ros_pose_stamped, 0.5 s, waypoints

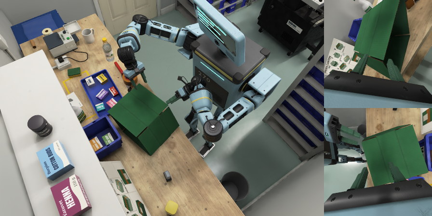R 424 -248 306, -1 42 -91, 100 3 0, 59. L 332 -93 192, 77 -32 -55, -61 -12 -78, 54. Base. Camera 824 422 1398, -31 -37 -87, -75 67 -2
right_pose: {position: {x: 0.4243, y: -0.2477, z: 0.3065}, orientation: {x: -0.682, y: -0.699, z: -0.151, w: 0.153}}
right_gripper: {position: 0.0594}
left_pose: {position: {x: 0.3317, y: -0.0934, z: 0.1916}, orientation: {x: -0.610, y: 0.635, z: -0.433, w: 0.192}}
left_gripper: {position: 0.0543}
base: {forward: 0.0000, left: 0.0000, turn_left: 0.000}

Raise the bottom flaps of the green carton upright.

right_pose: {position: {x: 0.4023, y: -0.2137, z: 0.3197}, orientation: {x: -0.682, y: -0.699, z: -0.151, w: 0.153}}
right_gripper: {position: 0.0564}
left_pose: {position: {x: 0.3368, y: -0.1461, z: 0.1807}, orientation: {x: -0.568, y: 0.620, z: -0.456, w: 0.291}}
left_gripper: {position: 0.0563}
base: {forward: 0.0001, left: 0.0000, turn_left: 0.000}
